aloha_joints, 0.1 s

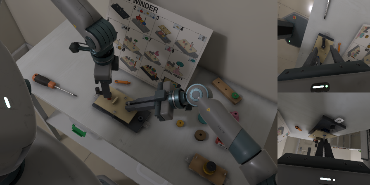R joints 52 34 -71 107 -71 58 -62, 434 45 66, -37 78 -50, -90 -43 0, 6. L joints 111 31 -123 133 -92 62 40, 434 139 110, 0 0 -100, 84 54 0, 54. Torso joints 675. Base. Camera 79 -203 850, 46 27 -85, 55 -84 3
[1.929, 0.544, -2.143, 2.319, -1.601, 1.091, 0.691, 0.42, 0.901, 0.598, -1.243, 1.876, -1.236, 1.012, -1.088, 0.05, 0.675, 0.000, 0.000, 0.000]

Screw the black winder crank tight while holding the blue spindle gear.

[1.928, 0.544, -2.143, 2.318, -1.599, 1.091, 0.702, 0.42, 0.901, 0.598, -1.243, 1.876, -1.236, 1.012, -1.088, 0.00, 0.675, 0.000, 0.000, 0.000]
